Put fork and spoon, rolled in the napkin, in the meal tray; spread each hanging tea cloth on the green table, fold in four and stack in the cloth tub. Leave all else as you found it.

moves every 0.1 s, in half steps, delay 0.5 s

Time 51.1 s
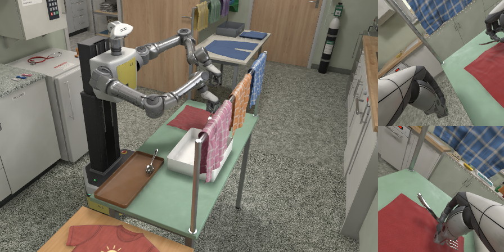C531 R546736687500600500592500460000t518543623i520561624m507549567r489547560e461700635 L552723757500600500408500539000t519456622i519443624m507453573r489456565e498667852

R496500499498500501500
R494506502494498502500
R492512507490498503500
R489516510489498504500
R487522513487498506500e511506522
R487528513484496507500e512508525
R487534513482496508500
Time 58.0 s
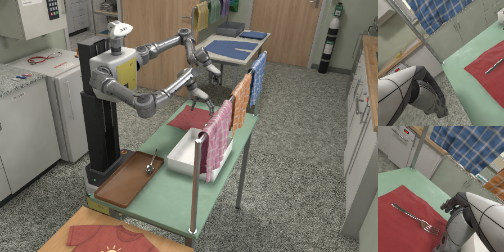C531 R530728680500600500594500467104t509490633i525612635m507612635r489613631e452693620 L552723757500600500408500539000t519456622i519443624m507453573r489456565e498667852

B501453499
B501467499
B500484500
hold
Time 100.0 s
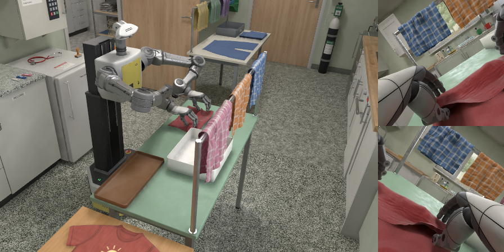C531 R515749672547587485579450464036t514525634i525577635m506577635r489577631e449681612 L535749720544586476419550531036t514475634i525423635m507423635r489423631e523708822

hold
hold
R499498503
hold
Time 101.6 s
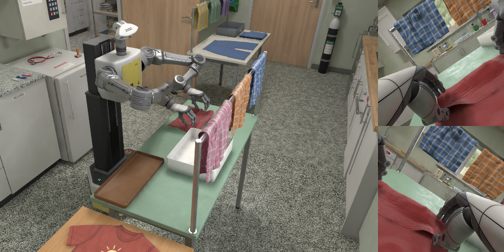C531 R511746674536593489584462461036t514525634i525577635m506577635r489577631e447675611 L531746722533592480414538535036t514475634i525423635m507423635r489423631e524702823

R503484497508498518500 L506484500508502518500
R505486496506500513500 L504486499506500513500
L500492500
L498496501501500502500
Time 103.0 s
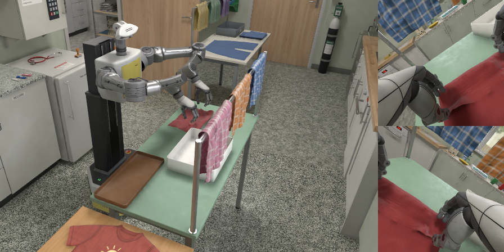C531 R511738673502600505592500460036t514525634i525577635m506577635r489577631e441666609 L532738722498600495408500539036t514475634i525423635m507423635r489422631e525684823

B471500500
hold
hold
hold
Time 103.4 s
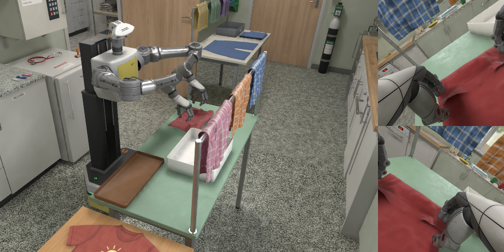C531 R498738679502600505592500460036t514525634i525577635m506577635r489577631e427666615 L519738728498600495408500539036t514475634i525423635m507423635r489422631e510684830

hold
R489490504
hold
hold
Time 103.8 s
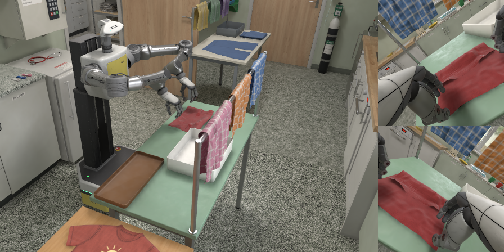C531 R489738683503600505592499460036t514525634i525577635m506577635r489577631e420667618 L509738732498600495408500539036t514475634i525423635m507423635r489422631e503684833

hold
R498504501 L500504500
R497506503499500498500 L500506500499500498500
R495514504499500496500 L502514499499500496500
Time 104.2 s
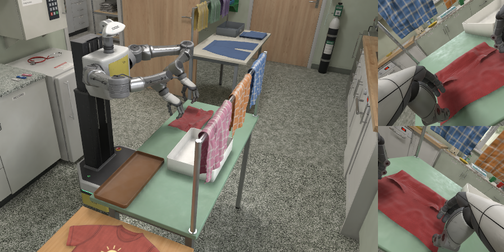C531 R489738682503600505592500460036t514525634i525577635m506577635r489577631e420666618 L510738732498600495408500539036t514475634i525423635m507423635r489422631e503684833

R495520504499500496500 L506520498499500496500
R495528504498500494500 L506528498498500494500
R497532503498500494500 L504532501496500495500
R496536501499500496500 L503536501
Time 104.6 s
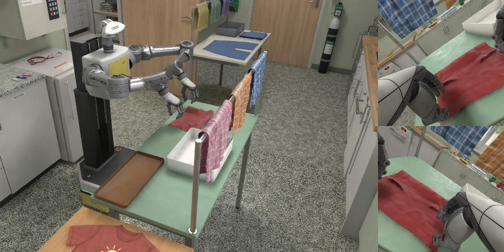C531 R489739682502600505592500460036t514525634i525577635m506577635r489577631e420667618 L510739732498600495408500539036t514475634i525423635m507423635r489422631e503684833

R496534501 L500534500499500498500
R496532501 L497530499
R498526501 L496528501
R498518501 L498520501
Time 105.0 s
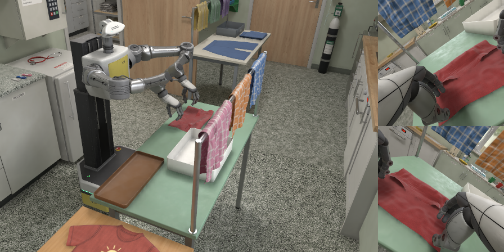C531 R489744683506600504592496460036t514525634i525577635m506577635r489577631e421670618 L512744731501600494408503539036t514475634i525423635m507423635r489422631e503690833

R498512501 L498512501
L498508501
hold
R500506500t500499501
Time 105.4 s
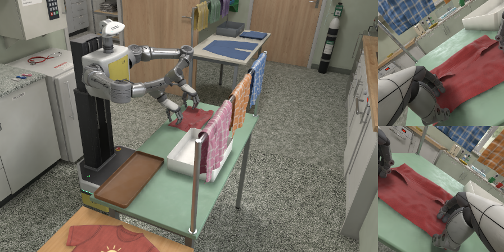C531 R489751683507600503592495461036t514525634i525577635m506577635r489577631e423675618 L512751731502600493408505539036t514475634i525423635m507423635r489422631e503695833

Rt500498501 Lt500501501
Rt500500501m500499500r500498500 Lt500500501i500502500m500502500r500501500
R500508500t500503500i500496500m500495500r500495500 L502506499t500497501i500505500m500505500r500505500
R504508499t501504500r500495500 L504506499t501496500m500505500
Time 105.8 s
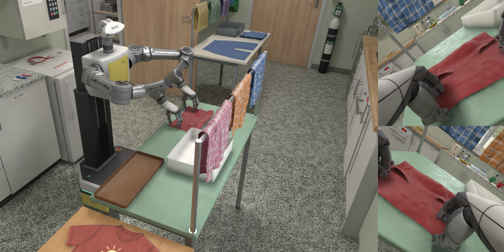C531 R489752683507600503592495461035t515526634i525577635m506577635r489577631e423675618 L512752731502600493408505539035t514475634i525423635m507423635r489422631e503696833

R505508496m500495500r500495500 L506508498t501495500i500505500m500505500r500505500
R507508496t501505500i500496500m500495500r500495500 L508508498t501494500i500505500m500505500r500505500
R507508496m500495500r500495500 L508508498t501494500i500505500m500505500r500505500e501500497
R507508496t501506500i500496500m500495500r500495500 L508508498t501493500i500505500m500505500r500505500
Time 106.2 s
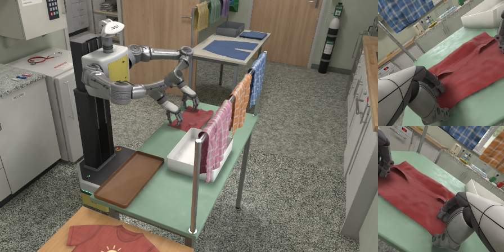C531 R489752683506600504592496461034t514526634i525576635m506576635r489575631e423675618 L512752731502600493408504540034t514475634i525425635m506425635r489424631e503696833

R509508495t501507499i500496500m500495500r500495500 L508508498t501491499i500505500m500505500r500505500
R509508495t501508499i500496500m500495500r500495500 L510508497t502490499i500505500m500505500r500505500
R507508496t501508499i500496500m500495500r500495500 L508508498t502491499i500505500m500505500r500505500
R507508496t501507500i500496500m500495500r500495500 L508508498t501492500i500505500m500505500r500505500
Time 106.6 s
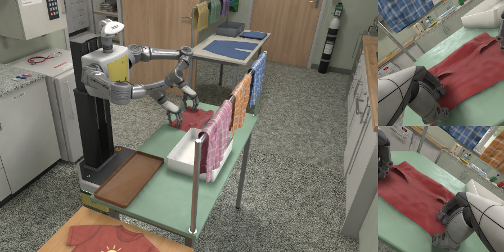C531 R490752683506600504592496461029t514525635i525571635m506569635r489569631e423675618 L513752731502600493408504540027t514475635i525431635m506432635r489431631e503695832

R507506496i500496500m500495500r500495500 L508508498t501492500i500505500m500505500r500505500
R507506496t501506500i500496500m500495500r500495500 L508508498t501492500i500506500m500506500r500505500
R507508496t501507500i500496500m500495500r500494500 L508508498t502489499i499506500m500506500r500505500
R505508496t501508499i500496500m500495500r500494500 L508508498t502489499i499506500m500506500r500505500
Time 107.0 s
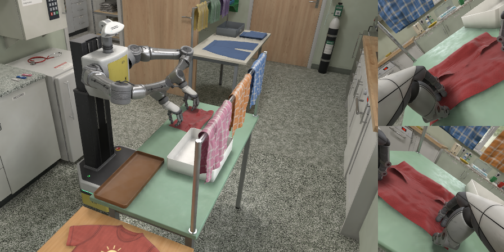C531 R491752682506600504592496461020t515528634i525566635m506563635r489563631e423675619 L514752730501600494408504540017t515470635i525437636m506438636r489437631e503695832

R503508497t501509499i500496500m500495500r500495500 Lt502490499i500506499m500505500r500505500
Rt502509499i500496500m500495500 Lt501491499r500505500
Ri500495500 Lt502491499i500502499r500503500
Rt501507500i500495500 Lt502490499
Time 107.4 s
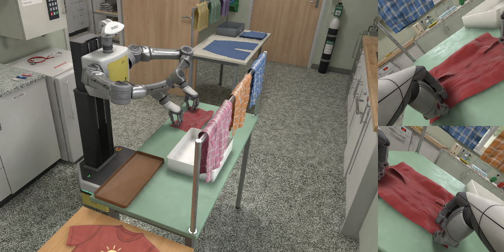C531 R492752682506600504592496461012t515531635i525562635m506557635r489557632e423676619 L515752730501600493408504539006t516466636i525443636m506444636r489443631e503695832

Rt501507500i500495500m501500500 Li499499500
R497506499t501507500i500496499m500500499 L501506502t502483494i498506498m500505497
R499502498t502509499 L503502501t503473489i496513495m499508496
R501496497t502509499m499499500 L504496499t504468484i495517492m499510494
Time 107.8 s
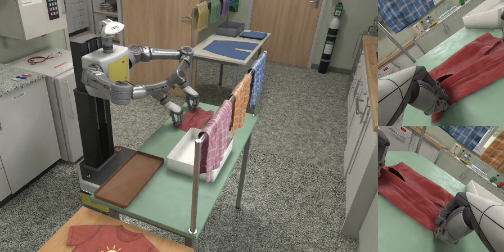C531 R493752682507600504592495461000t516538635i525557635m506551635r489552632e423676619 L516752729502600493408504539000t517460636i525448635m507448636r489448632e503695831

R503486497t502515495i499495498m500496499 L504486499t504470486
R504476499t503525490i497489495m499493497 L502474499t503471486m499506496
R504468499t504533484i495484492m499491495 L502466499t503472487
R506464498t504532485 L506466498t503472487i493515493
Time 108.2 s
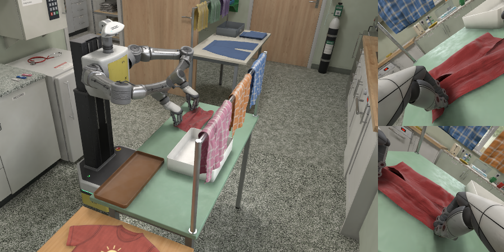C531 R493752682506600504592495461000t517541636i525551635m507552635r489552632e423675619 L516752729502600493408505539000t518455635i525447635m507449636r489449631e503695832

R509464495501500502500t504531486 L509466495501500502500t503474487
R513468494501500504500t500499500i499502500m501506501r500504500 L511468494501500504500t503475488
R514470491501500504500i498501500 L510470492502500506500t503475488i493518492m500502499e502472493
R515470493501500504500e501492502 L511472494t503475488e503474491
